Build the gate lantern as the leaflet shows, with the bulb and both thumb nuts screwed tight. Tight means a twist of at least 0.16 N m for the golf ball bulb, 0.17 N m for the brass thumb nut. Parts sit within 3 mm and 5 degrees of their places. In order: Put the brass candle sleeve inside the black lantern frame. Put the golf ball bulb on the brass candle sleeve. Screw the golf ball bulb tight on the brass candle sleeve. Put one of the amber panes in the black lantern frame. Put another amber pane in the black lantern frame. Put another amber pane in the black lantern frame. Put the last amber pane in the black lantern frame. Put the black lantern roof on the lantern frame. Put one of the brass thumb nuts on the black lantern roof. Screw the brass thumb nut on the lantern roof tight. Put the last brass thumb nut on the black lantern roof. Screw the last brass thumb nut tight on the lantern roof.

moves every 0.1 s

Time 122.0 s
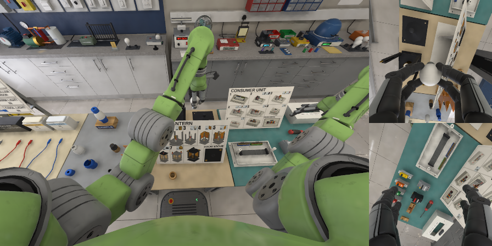C557 R645624328500600500444500583126t518426647i518574647m482574647r482426647e589584278 L512613353500600500520500402022t519518646i518480646m482479647r482520647e476576288 E498556

Li502522491m502525489r502476490
Li502522491m502525489r502476490
Li502522491m502525489r502476490
Li502522491m502525489r502476490
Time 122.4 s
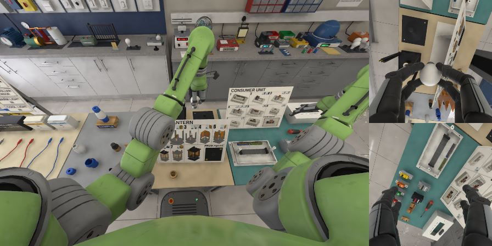C557 R646624330500600500444500583126t518426647i518574647m482574647r482426647e590584281 L512613355500600500520500402022t519518646i518480646m482479647r482520647e478576291 E498556

L499499499i502522491m502525489r502476490
Li502522491m502525489r502476490
Li502522491m502525489r502476490
Li502522491m502525489r502476490
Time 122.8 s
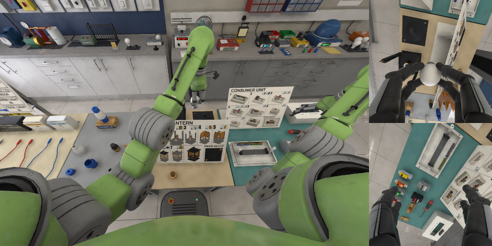C557 R645624329500600500444500583126t518426647i518574647m482574647r482426647e590584280 L512613354500600500520500402022t519518646i518480646m482479647r482520647e477576289 E498556

L492504503500498500500i502522491m502525489r502476490
L481513513500493500500i502522491m502525489r502476490
L468521522500487500500i502522491m502525489r502476490
L460526527500482500500t498484493i502522491m502525489r502476490
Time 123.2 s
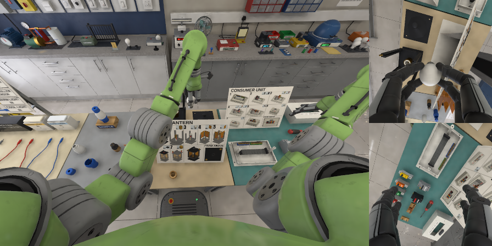C557 R645624329500600500444500583126t518426647i518574647m482574647r482426647e590584280 L505618360500600500529500404022t519518646i518480646m482479647r482520647e474580293 E498556

L458530529500477500500i502522491m502525489r502476490
L459535529501474500500i502522491m502525489r502476490
L465538529501473500500i502522491m502525489r502476490
L472542530501473500500i502522491m502525489r502476490
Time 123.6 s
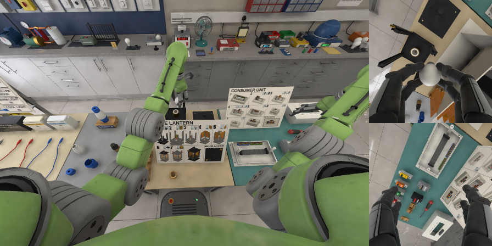C557 R646624329500600500444500583126t518426647i518574647m482574647r482426647e590584280 L489632372500600499560499420022t519518646i518480646m482479647r482520646e468587300 E498556

L479546530501474500500i502522491m502525489r502477490
L484549530502476500500i502522491m502525489r502477490
L489546525502480501500i502522491m502525489r502477490
L494539516502486501500i502522491m502525489r502477490
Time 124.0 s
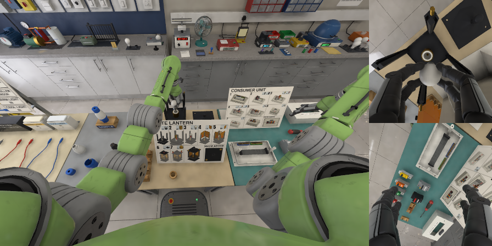C557 R646624329500600500444500583126t518426647i518574647m482574647r482426647e590584280 L482652384500600498583499445022t519518646i518480646m482479647r482520646e465591309 E498556

L498526508502492500500i502522491m502525489r502477490
L499512501i502522492m502525490r502477491
Li502522492m502525490r502477491
Li502522492m502525490r502477491
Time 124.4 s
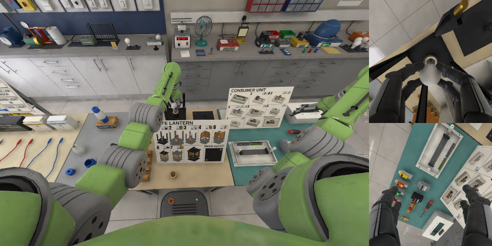C557 R646624329500600500444500583126t518426647i518574647m482574647r482426647e590584279 L482659386500600499587500451022t519518646i518480646m482479647r482520646e465593311 E498556

Li502522491m502525489r502477490
Li502522491m502525489r502477490
Li502522491m502525489r502477490
L499499499i502522491m502525489r502477490
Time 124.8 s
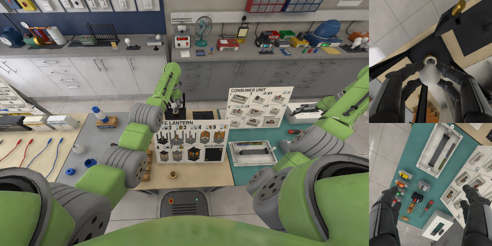C557 R646624329500600500444500583126t518426647i518574647m482574647r482426647e590584280 L482659387500600500587500451022t519518646i518480646m482479647r482520646e465593311 E498556

Li502522491m502525489r502477490
Li502522491m502525489r502477490
L499500498i502522491m502525489r502477490
L501503499i502522491m502525489r502477491
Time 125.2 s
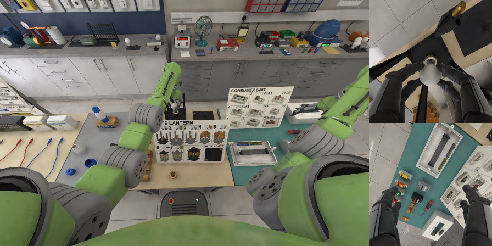C557 R646624329500600500444500583126t518426647i518574647m482574647r482426647e590584280 L482660387500600500587500451022t519518646i518480646m482479647r482520646e465593311 E498556

L501505500i502522491m502525489r502477491
L501504500i502522491m502525489r502477491
L499503499i502522491m502525489r502477491
L499502498t499484493i502522491m502525489r502477491
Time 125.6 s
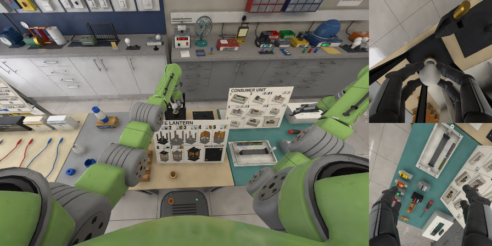C557 R646624329500600500444500583126t518426647i518574647m482574647r482426647e590584280 L482661387500600500587500451022t519518646i518480646m482479647r482520646e466593312 E498556

L499502498i502522491m502525489r502477491
L499503498i502522491m502525489r502477491
L499505498i502522491m502525489r502477491
L499507498i502522491m502525489r502477491
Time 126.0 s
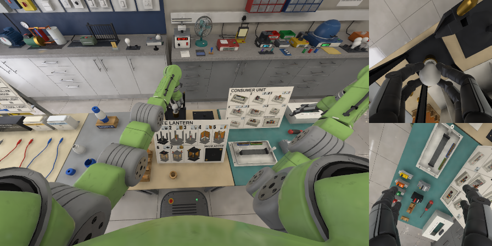C557 R646624329500600500444500583126t518426647i518574647m482574647r482426647e590584280 L482663387500600500587500451022t519518646i518480646m482479647r482520646e466593312 E498556

L499506498i502522491m502525489r502477491
Li502522491m502525489r502477491e499510499
Li502521492m502525490r502477491e500509500
Li502521492m502524490r502477491
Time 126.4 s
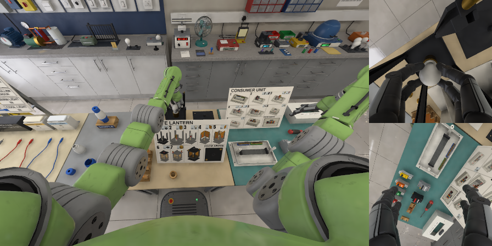C557 R646624329500600500444500583126t518426647i518574647m482574647r482426647e590584280 L482665388500600500587500451022t519518646i518480646m482479646r482520646e466596312 E498556

Li502521492m502525490r502477491
Li502521492m502525490r502477491
L499500498500512500500i502521492m502525490r502477491
L499500498500533500500i502521492m502525490r502477491
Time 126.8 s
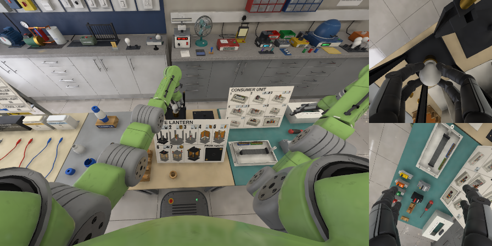C557 R646623329500600500444500583126t518426647i518574647m482574647r482426647e590583280 L482664387500600500584500446022t519518646i518480646m482479646r482520646e466596312 E498556

L499500498500550500500i502521492m502524490r502477491
L499500497500556500500i502521492m502524490r502477491
L498500497500557500500i502521492m502524490r502477491
L498500498500556500500i502521492m502524490r502477491
